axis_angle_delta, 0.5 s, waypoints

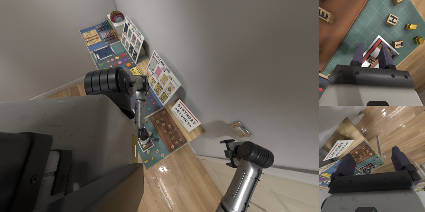R 517 8 1169, 0 0 -100, 0 -100 0, 94. L 101 129 885, 35 -24 -91, -56 -83 0, 39. Base. Head 85 68. Camera 165 57 1775, 3 37 -93, 100 -9 0

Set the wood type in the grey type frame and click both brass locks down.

right position: 0.0 0.0 0.0
left position: 8.9 -11.3 -0.5; rotation: 0.01 0.01 1.00 33.1
base: 0.0 0.0 0.0
